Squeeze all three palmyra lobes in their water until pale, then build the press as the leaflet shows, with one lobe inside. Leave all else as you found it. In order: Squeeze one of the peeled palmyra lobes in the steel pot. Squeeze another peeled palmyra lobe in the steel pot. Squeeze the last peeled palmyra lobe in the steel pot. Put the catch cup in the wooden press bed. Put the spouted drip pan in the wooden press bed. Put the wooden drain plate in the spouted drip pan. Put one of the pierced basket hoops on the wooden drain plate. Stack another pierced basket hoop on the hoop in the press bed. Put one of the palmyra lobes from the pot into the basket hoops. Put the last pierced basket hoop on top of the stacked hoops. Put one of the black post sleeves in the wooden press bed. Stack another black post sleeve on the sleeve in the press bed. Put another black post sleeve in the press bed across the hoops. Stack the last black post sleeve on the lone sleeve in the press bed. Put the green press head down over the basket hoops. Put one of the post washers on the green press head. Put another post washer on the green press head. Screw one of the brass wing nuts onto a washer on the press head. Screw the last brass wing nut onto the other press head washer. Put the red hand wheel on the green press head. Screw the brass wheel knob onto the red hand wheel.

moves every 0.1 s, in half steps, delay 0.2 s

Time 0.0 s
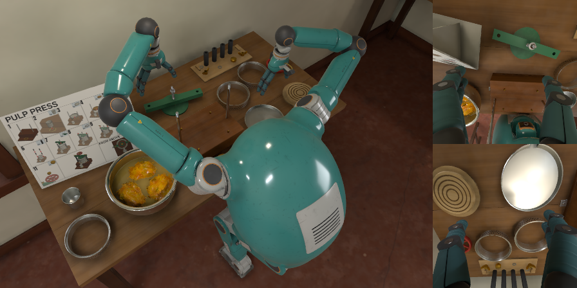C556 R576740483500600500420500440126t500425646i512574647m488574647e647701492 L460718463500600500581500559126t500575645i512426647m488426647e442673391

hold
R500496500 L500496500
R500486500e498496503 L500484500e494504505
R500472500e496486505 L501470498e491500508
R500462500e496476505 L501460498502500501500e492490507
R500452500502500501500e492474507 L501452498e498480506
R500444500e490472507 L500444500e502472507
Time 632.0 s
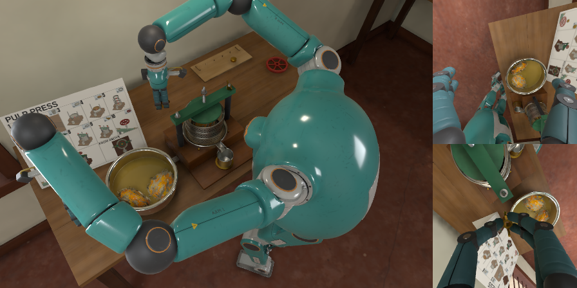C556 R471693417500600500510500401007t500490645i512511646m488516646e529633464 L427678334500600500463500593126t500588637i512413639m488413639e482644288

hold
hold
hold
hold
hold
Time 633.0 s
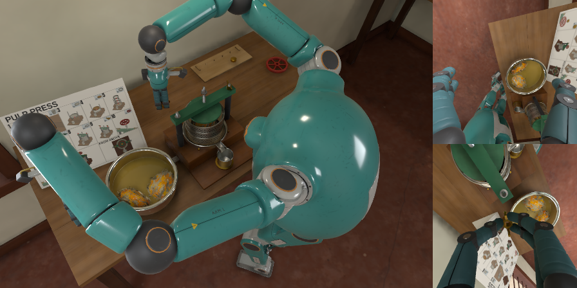C556 R473694418500600500510500401007t500490645i512511646m488516646e530633466 L427678334500600500463500593126t500588637i512413639m488413639e482644288

R542526509
R528530505
R513530502e502504508
R504518500
R500504500
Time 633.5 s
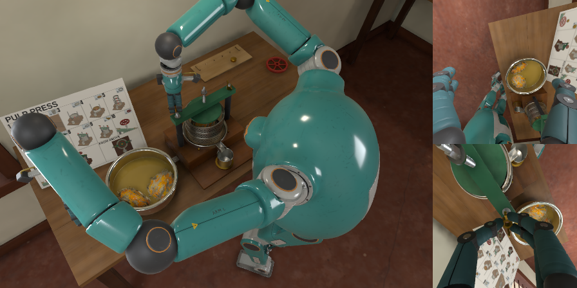C556 R481702420500600500510500401007t500490645i512511646m488516646e533634472 L428678334500600500463500593126t500588637i512413639m488413639e482644288

hold
R500500500
hold
hold
hold
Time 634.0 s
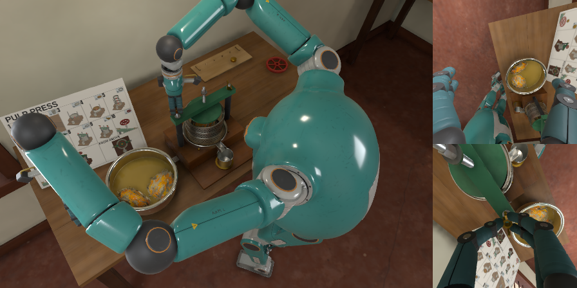C556 R482703419500600500510500401007t500490645i512511646m488516646e533633472 L428678334500600500463500593126t500588637i512413639m488413639e482644288

hold
hold
hold
hold
hold
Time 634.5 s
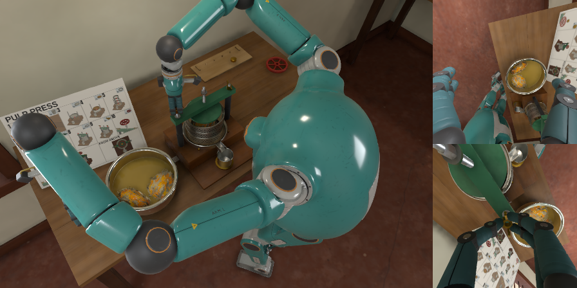C556 R482703419500600500510500401007t500490645i512511646m488516646e533633472 L427678334500600500463500593126t500588637i512413639m488413639e482644288

hold
hold
hold
hold
hold
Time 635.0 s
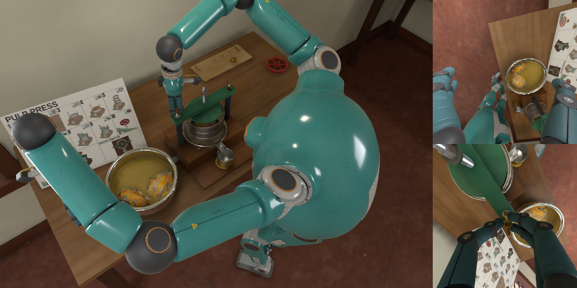C556 R482703419500600500510500401007t500490645i512511646m488516646e533633472 L427678334500600500463500593126t500588637i512413639m488413639e482644288

hold
hold
hold
hold
hold
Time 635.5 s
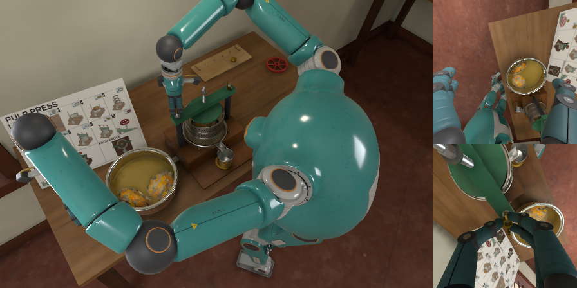C556 R482703419500600500510500401007t500490645i512511646m488516646e533633472 L427678334500600500463500593126t500588637i512413639m488413639e482644288

hold
hold
hold
hold
hold
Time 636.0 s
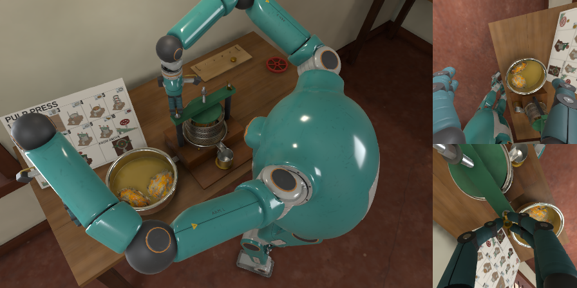C556 R482703419500600500510500401007t500490645i512511646m488516646e533633472 L427678334500600500463500593126t500588637i512413639m488413639e482644288

hold
hold
hold
hold
hold
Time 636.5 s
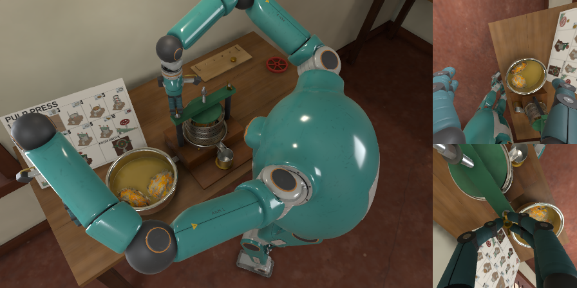C556 R482703419500600500510500401007t500490645i512511646m488516646e533633472 L427678334500600500463500593126t500588637i512413639m488413639e482644288

hold
hold
hold
hold
hold
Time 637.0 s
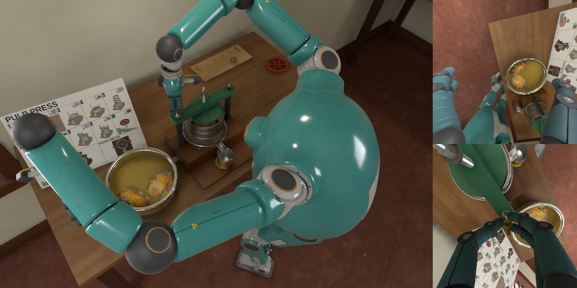C556 R482703419500600500510500401007t500490645i512511646m488516646e533633472 L427678334500600500463500593126t500588637i512413639m488413639e482644288

hold
hold
hold
hold
hold
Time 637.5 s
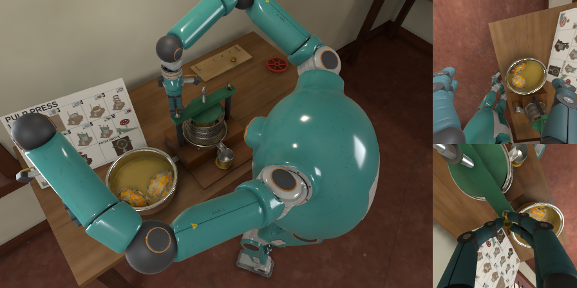C556 R482703419500600500510500401007t500490645i512511646m488516646e533633472 L427678334500600500463500593126t500588637i512413639m488413639e482644288

hold
hold
hold
hold
hold
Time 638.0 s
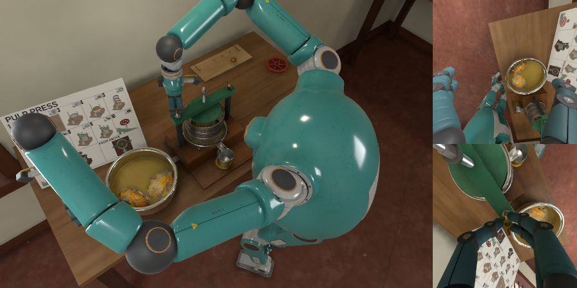C556 R482703419500600500510500401007t500490645i512511646m488516646e533633472 L427678334500600500463500593126t500588637i512413639m488413639e482644288

hold
hold
hold
hold
R502502499
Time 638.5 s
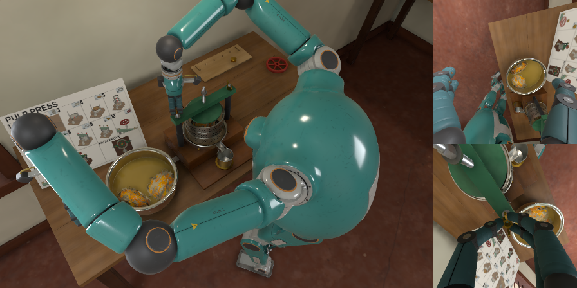C556 R482703419500600500510500401007t500490645i512511646m488516646e533633472 L427678334500600500463500593126t500588637i512413639m488413639e482644288

R504506500
R503510501
R500510500
R500510500
R500510500
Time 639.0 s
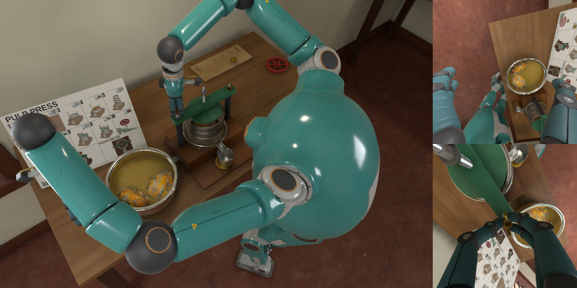C556 R482704419500600500510500401007t500490645i512511646m488516646e533634473 L428678334500600500463500593126t500588637i512413639m488413639e482644288

R500510500
R500510500
R500512500
R500510500
R500506500
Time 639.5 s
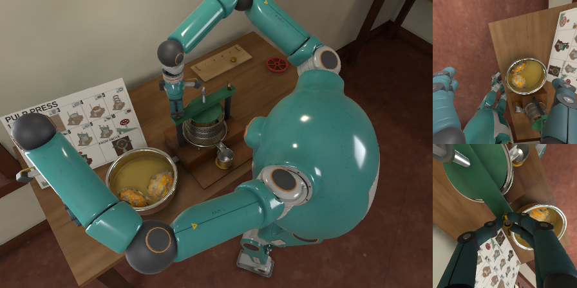C556 R482707419500600500510500401007t500490645i512511646m488516646e533635473 L428678334500600500463500593126t500588637i512413639m488413639e482644288

R500500500
hold
hold
hold
hold
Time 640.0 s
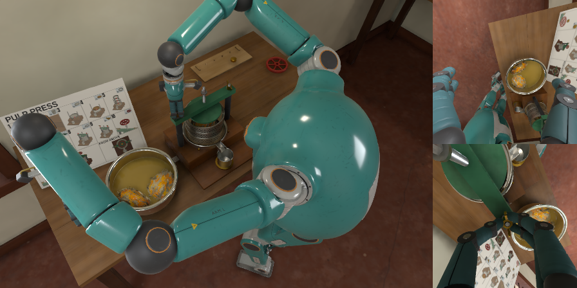C556 R482708419500600500510500401007t500490645i512511646m488516646e533636473 L427678334500600500463500593126t500588637i512413639m488413639e482645288

hold
hold
Rt500510496i500495498
hold
hold
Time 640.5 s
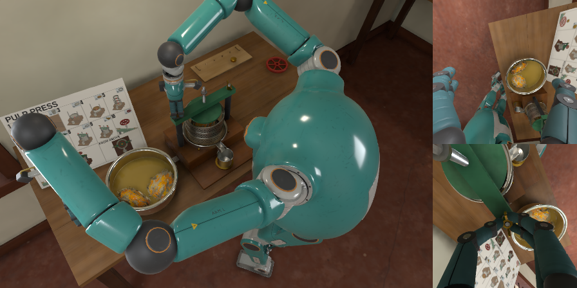C556 R482707419500600500510500401007t500490645i512511646m488516646e533636473 L428678334500600500463500593126t500588637i512413639m488413639e482644288

hold
hold
hold
hold
hold
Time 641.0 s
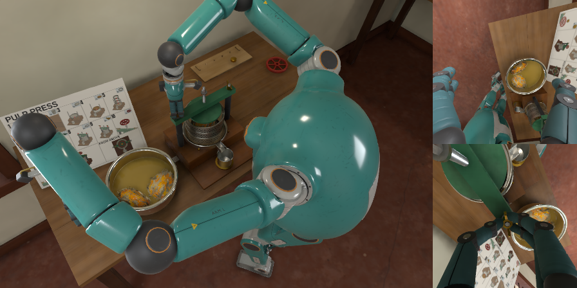C556 R482707419500600500510500401007t500490646i512511646m488516646e533636473 L428678334500600500463500593126t500588637i512413639m488413639e482644288

hold
hold
R501502502
hold
hold
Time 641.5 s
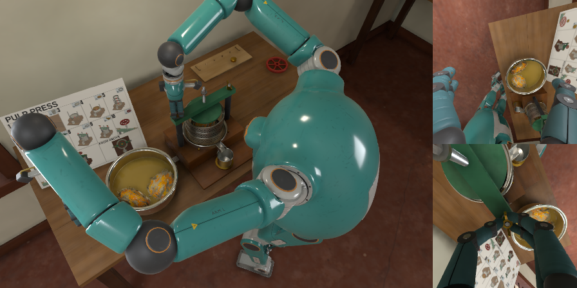C556 R482708419500600500510500401007t500490646i512511646m488516646e533636473 L427678334500600500463500593126t500588637i512413639m488413639e482644288

hold
R500504500
hold
hold
hold
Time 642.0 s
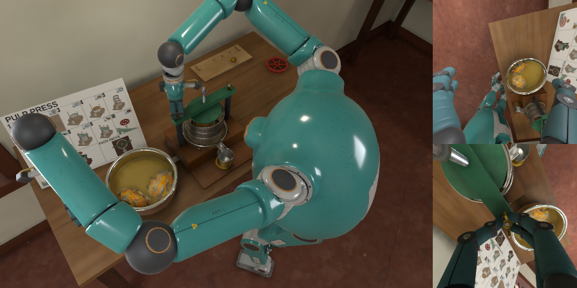C556 R482708419500600500510500401007t500490646i512511646m488516646e533636473 L428678334500600500463500593126t500588637i512413639m488413639e482644288

R500500500
hold
hold
hold
Rt500508497i500496499m500489496
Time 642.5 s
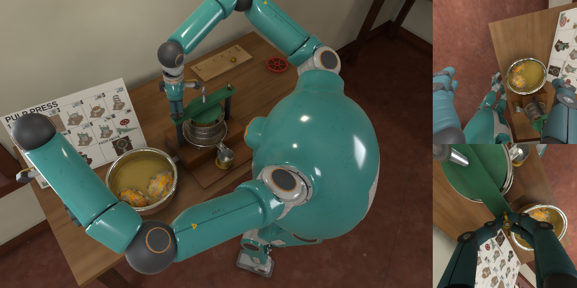C556 R482708419500600500510500401007t500489646i512511646m488516646e532636473 L427678334500600500463500593126t500588637i512413639m488413639e482645288

Rt500503499i500499500m500496499
Rt500499500i500501500m500501500
Rt500498500i500502500m500502500
Rt500497500i500504500m500503500
Rt500496500i500505500m500504500
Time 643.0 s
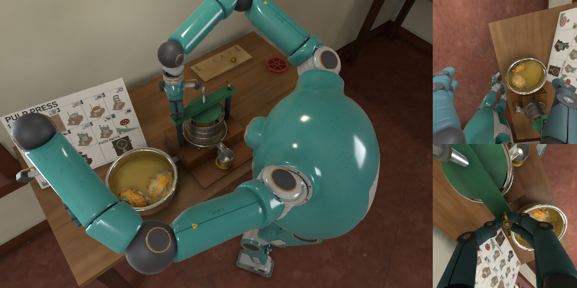C556 R482707419500600500510500401010t500488646i512512646m488517646e533636473 L428678334500600500463500593126t500588637i512413639m488413639e482644288

Rt500485499i500514500m500513500
Rt500482499i500516500m500516500
Rm500511500
Rt500492500m500504500
Ri500504500m500499500
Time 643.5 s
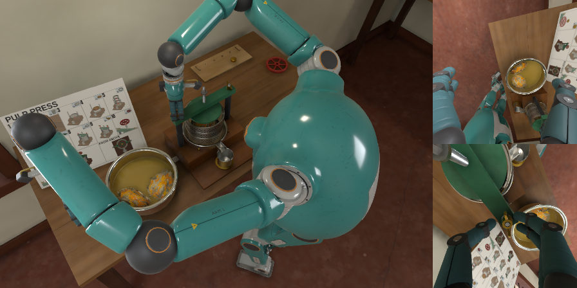C556 R482708419500600500510500401042t500471645i512527646m488532647e532636473 L428678334500600500463500593126t500588637i512413639m488413639e482644288

hold
hold
R502498495
R500494488
R501492486
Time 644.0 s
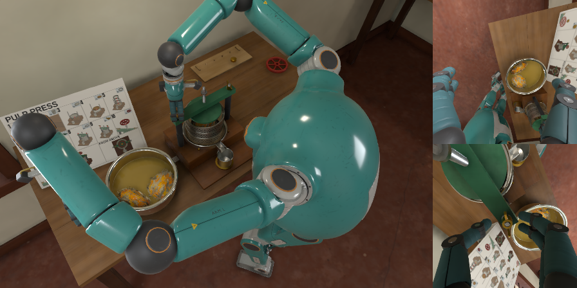C556 R482707419500600500510500401046t500468645i512531646m488531647e532636473 L427678334500600500463500593126t500588637i512413639m488413639e482644288

R504492486
R517494486
R528498484
R528500477
R522500469
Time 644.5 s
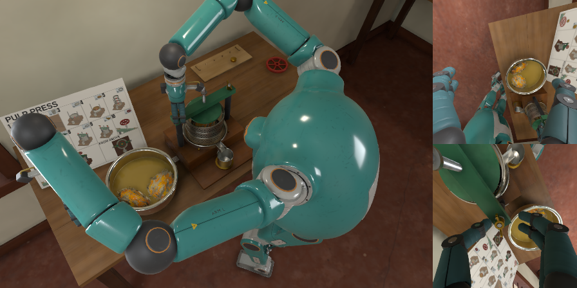C556 R485706415500600500510500401046t500468645i512531646m488531647e533634472 L427678334500600500463500593126t500588637i512413639m488413639e482644288

R507500464
R495500462e487494468
R481500467
R468500476t500503500
R463504491
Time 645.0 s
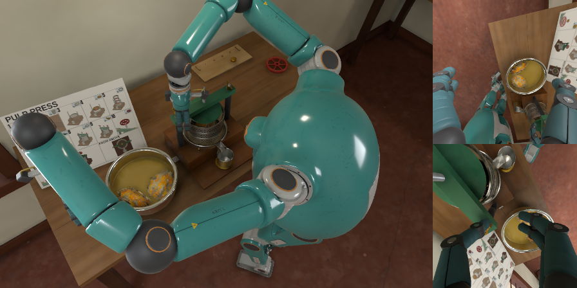C556 R486706406500600500510500401048t500466646i512531646m488531647e530633465 L428678334500600500463500593126t500588637i512413639m488413639e482644288

R460500506t500503499
R466500521
R476502532
R489502538
R502502540t500497501
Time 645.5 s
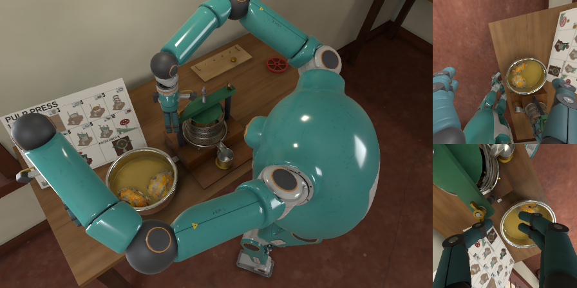C556 R478706408500600500510500401043t500471644i512531646m488531647e527636464 L428678334500600500463500593126t500588637i512413639m488413639e482644288

R518502536e521492534
R529500527t500495502e525486532
R537500513t500495501e521488525
R540498498t500495501e519486517
R535502480
